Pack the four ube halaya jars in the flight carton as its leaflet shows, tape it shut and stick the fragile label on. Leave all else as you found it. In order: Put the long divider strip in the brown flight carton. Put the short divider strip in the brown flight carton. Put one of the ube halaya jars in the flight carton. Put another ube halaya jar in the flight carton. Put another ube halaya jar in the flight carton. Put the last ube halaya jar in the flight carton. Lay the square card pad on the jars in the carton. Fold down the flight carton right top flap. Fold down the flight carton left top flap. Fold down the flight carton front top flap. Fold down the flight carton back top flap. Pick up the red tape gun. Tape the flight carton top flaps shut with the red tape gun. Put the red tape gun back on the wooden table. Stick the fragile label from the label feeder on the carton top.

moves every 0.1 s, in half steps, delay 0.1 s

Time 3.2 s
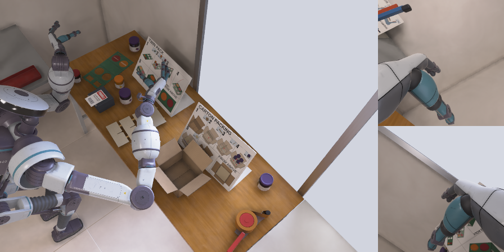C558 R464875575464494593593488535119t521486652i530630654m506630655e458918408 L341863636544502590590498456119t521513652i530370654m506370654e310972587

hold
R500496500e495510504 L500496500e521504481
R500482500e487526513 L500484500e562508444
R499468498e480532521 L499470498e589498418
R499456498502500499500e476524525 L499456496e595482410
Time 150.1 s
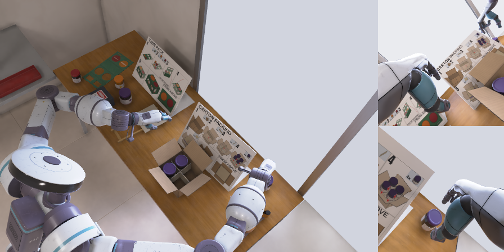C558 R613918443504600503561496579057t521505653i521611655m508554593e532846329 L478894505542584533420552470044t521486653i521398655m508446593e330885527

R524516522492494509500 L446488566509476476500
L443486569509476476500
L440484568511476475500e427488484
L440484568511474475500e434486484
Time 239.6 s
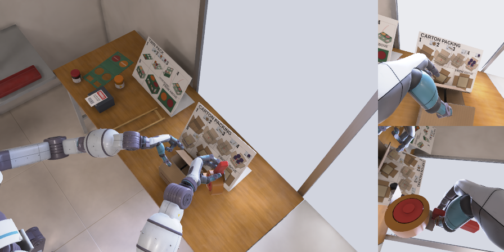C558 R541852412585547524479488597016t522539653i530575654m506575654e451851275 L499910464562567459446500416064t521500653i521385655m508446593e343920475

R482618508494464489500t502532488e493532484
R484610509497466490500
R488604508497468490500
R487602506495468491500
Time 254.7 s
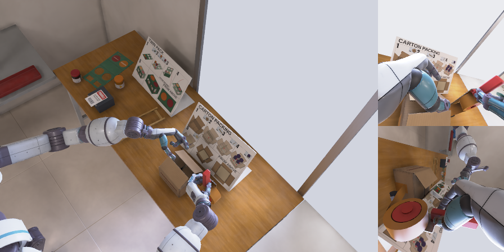C558 R534896421549550571417503555016t526539653i529575654m505574653e453880294 L505888459557550435425501434042t522485653i522399655m508446593e348907482

L541438457e549452484
L545454452500502500500e550462473
Rt491532486i501481493 L548468442e551470464
R499496498498500501500 L552476439e550472459
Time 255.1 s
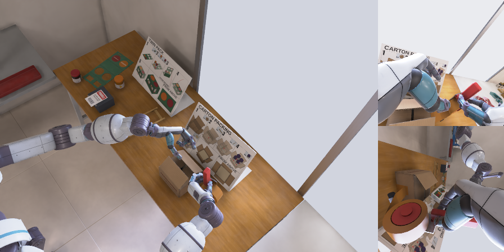C558 R535896421545552572414504551016t524539653i529575654m505575653e454880297 L513876449555550433423499436042t522485653i522399655m508446593e359898477

L554480440e550472454
L554480440e546460462
Rt495533487i499484494m501488495 L554482440e541444476
L541482453e530444490
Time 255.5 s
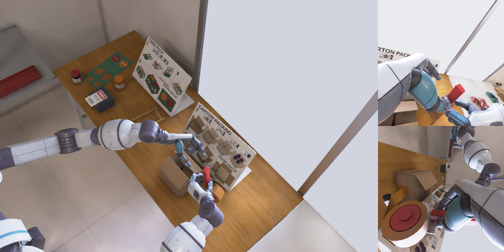C558 R535896421544553572414503551016t519538653i530573654m506576653e454879297 L525872436555550433423499436042t522485653i522399655m508446593e369889469

L520492477e513472496
R498496501499500498500 Le501494502
hold
hold
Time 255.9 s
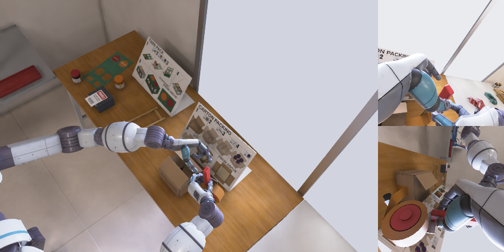C558 R535896421545553572414504551016t519538653i529573654m506576653e454879297 L529871432555550434423500436042t522485653i522399655m508446593e371885469

hold
hold
R499498498
Rt497533487
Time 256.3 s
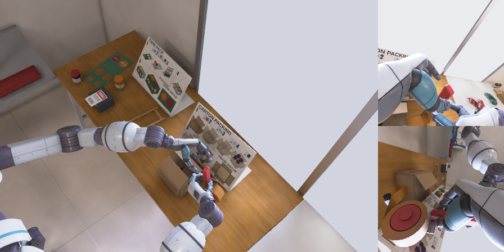C558 R535896421545553572414504551016t519538653i529573654m506576653e454879297 L529871432555550434423500436042t522485653i522399655m508446593e371885469

hold
hold
hold
R497498499503508501500
R496498499506514504500
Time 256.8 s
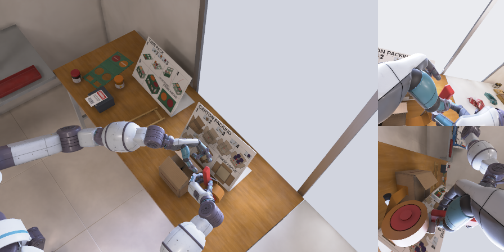C558 R535896421546553571415503552016t519538653i529573654m506576653e454880296 L529871432555550434423500436042t522485653i522399655m508446593e371885469

R493498498509516508500
R493498498509516508500t498533487
R495500497508516506500e491504471
R496498499508516506500
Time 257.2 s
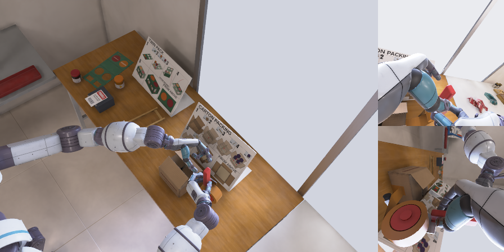C558 R534896421551552569422495562016t519538653i529573654m506576653e452881291 L529871432555550434423500436042t522485653i522399655m508446593e371885469

R496498499508516506500
R494500500508514506500
R494498500509514508500
R496498499508514506500
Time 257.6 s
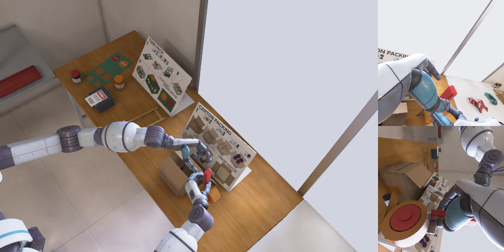C558 R534897421556551566430487570016t519538653i529573654m506576653e450883287 L529871432555550434423500436042t522485653i522399655m508446593e371885469

R497496499505510503500
R497498499t499533487
hold
hold
